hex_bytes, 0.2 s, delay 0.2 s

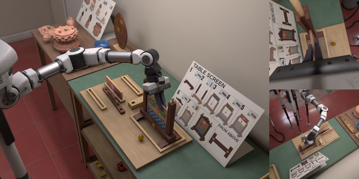R 121 855 928, 26 88 -41, -85 0 -53, 8. Base. Camera 1043, 0 63 77, 100 0 0

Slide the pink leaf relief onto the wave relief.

800800800800800800B9D800800800
